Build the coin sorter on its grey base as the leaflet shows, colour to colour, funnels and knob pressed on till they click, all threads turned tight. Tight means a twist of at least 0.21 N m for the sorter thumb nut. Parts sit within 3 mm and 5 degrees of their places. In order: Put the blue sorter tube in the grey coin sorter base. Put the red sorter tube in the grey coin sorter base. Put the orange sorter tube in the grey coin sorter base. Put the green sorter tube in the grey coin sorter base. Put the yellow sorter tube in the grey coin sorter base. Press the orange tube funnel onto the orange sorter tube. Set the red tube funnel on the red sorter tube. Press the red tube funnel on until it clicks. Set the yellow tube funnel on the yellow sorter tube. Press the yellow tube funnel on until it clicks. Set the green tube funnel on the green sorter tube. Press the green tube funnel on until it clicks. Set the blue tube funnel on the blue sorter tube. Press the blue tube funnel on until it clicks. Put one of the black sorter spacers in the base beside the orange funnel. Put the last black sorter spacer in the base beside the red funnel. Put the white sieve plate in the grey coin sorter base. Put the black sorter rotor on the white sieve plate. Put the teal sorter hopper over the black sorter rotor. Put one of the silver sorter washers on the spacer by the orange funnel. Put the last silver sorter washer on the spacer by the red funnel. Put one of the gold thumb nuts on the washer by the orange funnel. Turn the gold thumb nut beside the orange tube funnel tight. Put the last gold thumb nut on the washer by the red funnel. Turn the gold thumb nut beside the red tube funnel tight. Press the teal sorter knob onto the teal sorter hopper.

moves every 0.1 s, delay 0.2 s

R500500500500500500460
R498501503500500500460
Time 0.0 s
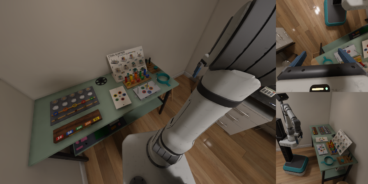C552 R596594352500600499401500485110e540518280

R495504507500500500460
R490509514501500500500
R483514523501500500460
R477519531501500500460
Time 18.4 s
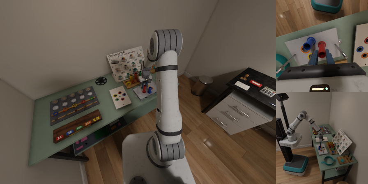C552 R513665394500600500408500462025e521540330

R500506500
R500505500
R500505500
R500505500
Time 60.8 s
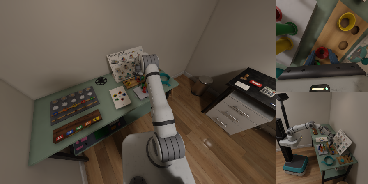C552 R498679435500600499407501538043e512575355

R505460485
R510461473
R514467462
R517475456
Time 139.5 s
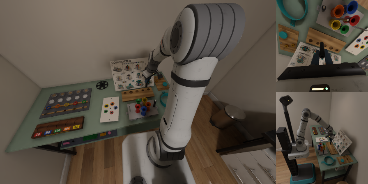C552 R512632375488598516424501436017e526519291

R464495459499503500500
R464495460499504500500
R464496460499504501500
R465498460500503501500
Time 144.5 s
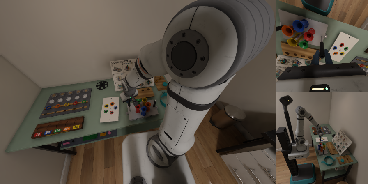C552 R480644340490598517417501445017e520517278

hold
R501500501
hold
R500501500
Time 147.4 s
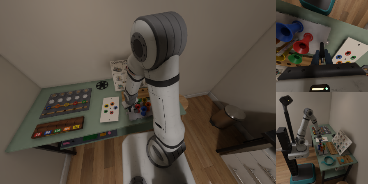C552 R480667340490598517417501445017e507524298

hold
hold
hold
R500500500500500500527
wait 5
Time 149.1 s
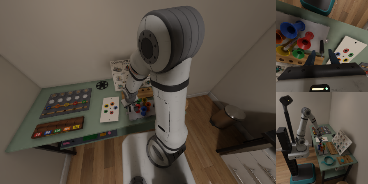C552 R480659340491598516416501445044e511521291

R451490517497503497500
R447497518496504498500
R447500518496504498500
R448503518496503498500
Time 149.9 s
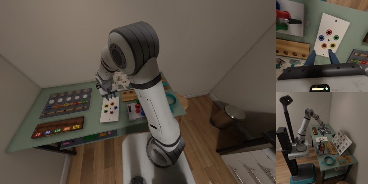C552 R440652354498600506411501454044e489533303

R492545502497503499500
R499542500497502499500
R501534499498502500500
R501523499
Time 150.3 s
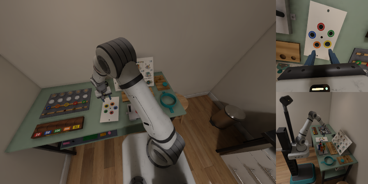C552 R432669356501600501409501457044e478544312

R501514500
R500506500500500500500
hold
hold
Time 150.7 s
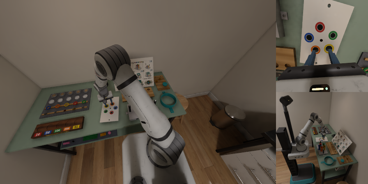C552 R432678356501600500409501459044e475548315

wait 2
R500500500
R500502500
R500504500
R500506500
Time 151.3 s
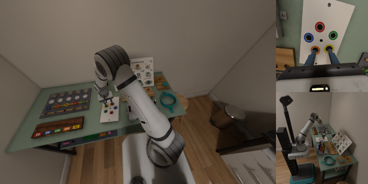C552 R432678356501600500409501459044e475548315

R500506500
R500505500
R500505500
R500505500
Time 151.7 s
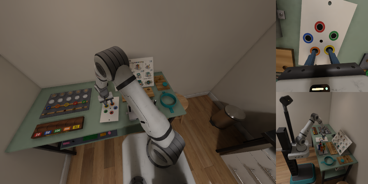C552 R432681356501600500409501459044e474549316

R500505500
R500504500
R500504500
R500504500
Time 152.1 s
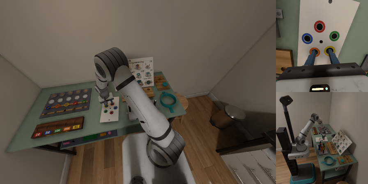C552 R432683356501600500409501459044e473551317

R500504500
R500504500
R500503500
R500502500
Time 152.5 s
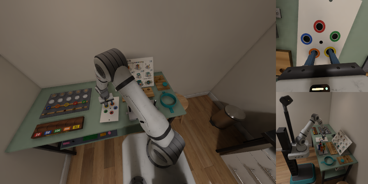C552 R432685356501600500409501459044e472552317

hold
hold
R500499500500500500484
hold
hold
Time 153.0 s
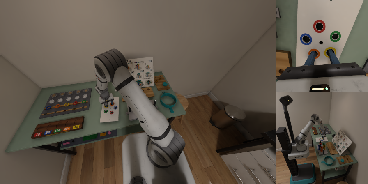C552 R432686356501600500409501459044e472552318

hold
hold
hold
R500495499500501500500
R500488499500502500500
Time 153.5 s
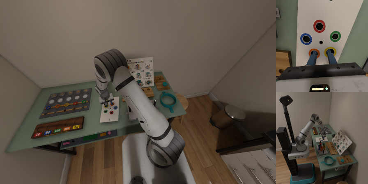C552 R432685356501600500409501459034e472552318

R500478500500505500500
R500470500500508500500
R500460500500512500500
R502454499500516500500
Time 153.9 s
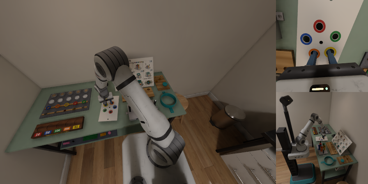C552 R432677356501600500406501465034e475547315

R508453499500519500500
R516456499499519500500
R529466498499519500500
R540476497500519499500
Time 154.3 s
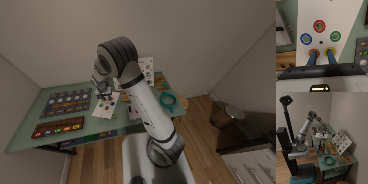C552 R434660356501600500401501488034e482539309

R547486496500519499500
R549492497500519500500
R550495497499519500500
R550494496499519499500
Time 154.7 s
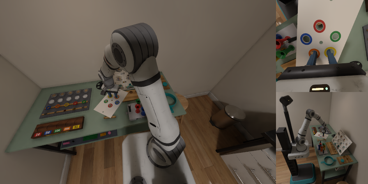C552 R452651355501600500401501516034e494530303

R550494496500520499500
R550495496500520500500
R550495496500519500500
R550494496500519499500
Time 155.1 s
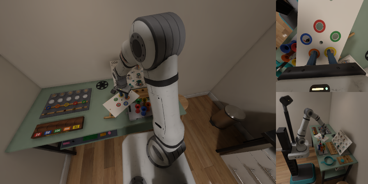C552 R476649353500600499412501547034e509523298

R550494496500519499500
R550495497499519500500
R549498497499519500500
R546502497500518499500
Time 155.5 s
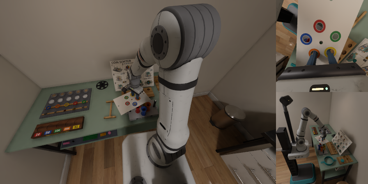C552 R497647351500600499429501570034e519520292

R538509497500514499500
R528515498500511499500
R515515499500507499500
R505511500500503500500
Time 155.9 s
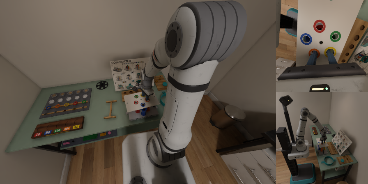C552 R513649350500600499445501583034e523519291

R500505500
R500502500
hold
R500500500
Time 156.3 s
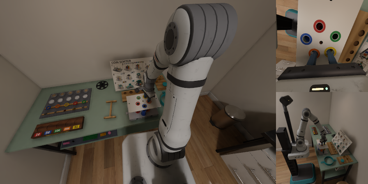C552 R515653350501600499449501586034e524520295

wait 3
R499500500
R499501500
R500503500
R500503499
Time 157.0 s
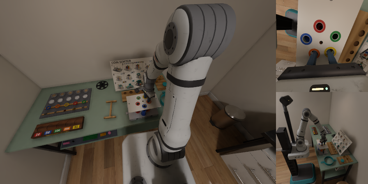C552 R515654350501600499449501586034e524521295

R500503499
R500503499
R500504500
R500504500
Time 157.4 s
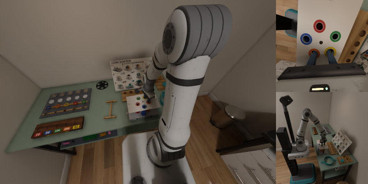C552 R515656350501600499449501586034e524521297

R500504500
R500504500
R500504500
R500504500
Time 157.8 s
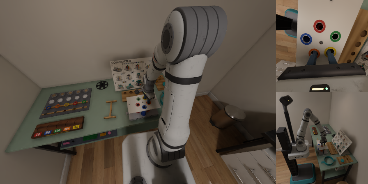C552 R515658350501600499449501586034e523522298

R500504499
R500505499
R500504500
R500504500
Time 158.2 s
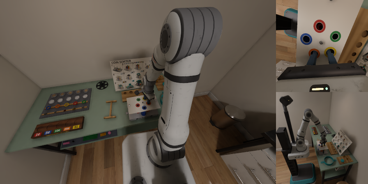C552 R515660350500600499449501586034e523522300

R500504500
R500503500
R501502500
hold
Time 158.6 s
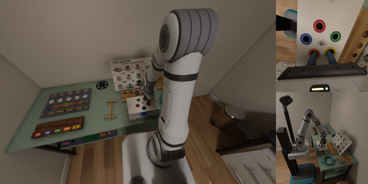C552 R515661350499600499449501586034e523523302

R500499500500500500500
hold
hold
hold
hold
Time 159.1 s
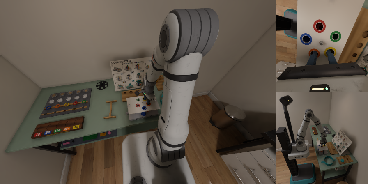C552 R515661350500600499449501586034e523523302

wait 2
R500501500500500499500
R500502500
R500502500500501499500
hold
R500501500500500501500
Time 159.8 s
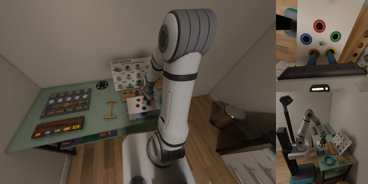C552 R515662350501600499449502586034e522523303

hold
R500500500500500501510
R500501500
hold
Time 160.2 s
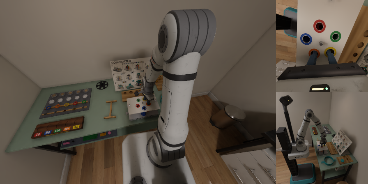C552 R515662350502600499449502586034e522523303

hold
hold
R500496500500499500500
R500491500
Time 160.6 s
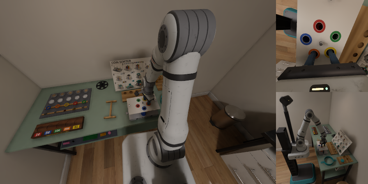C552 R515662350501600499449501586044e522523303

R496486502500497499500
R490481506501494499500
R480482513501489499500
R470488519501485498500
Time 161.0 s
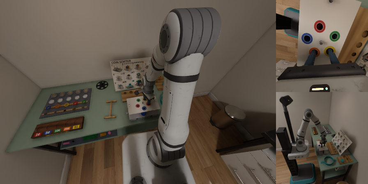C552 R514658351502600499446502584044e522522298

R464496524502483497500
R461501525502482498500
R461503525502482498500
R462504525503482498500
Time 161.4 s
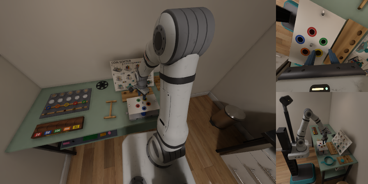C552 R501654359505600503429502570044e516524302

R462505525503481499500
R462505525503481499500
R461504525503482499500
R461504525503482499500
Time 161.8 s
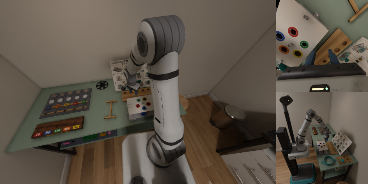C552 R487655369507600507414502551044e509528308

R461504525503481499500
R461504525504481500500
R461504525504482500500
R461504525503482500500
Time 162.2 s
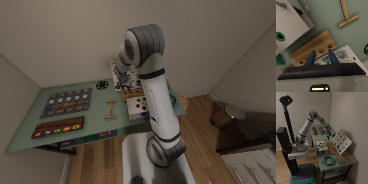C552 R470657380506599513403503526044e500534314

R461504525503482500500
R461504525504481501500
R460504525504481501500
R460504524503482501500
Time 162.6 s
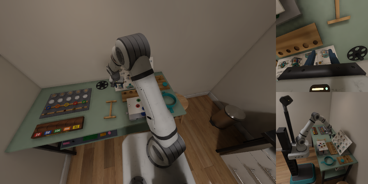C552 R453659391502598518400503499044e491541320

R460504525503482501500
R461503525503482502500
R460503524503482502500
R460504524504481502500
